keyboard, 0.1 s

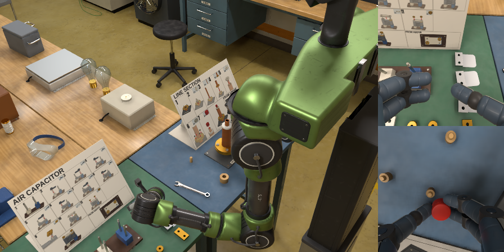R 191 1302 1438, -1 100 0, -28 0 -96, 16, tips 0 -19 144, 12 12 146, -12 16 146. L -216 1113 848, -45 76 46, 73 1 69, 23, tips 0 21 129, 12 -20 131, -12 -20 130. Base. Camera 2200, -2 66 75, 100 4 0

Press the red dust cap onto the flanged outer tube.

R> r1 x15
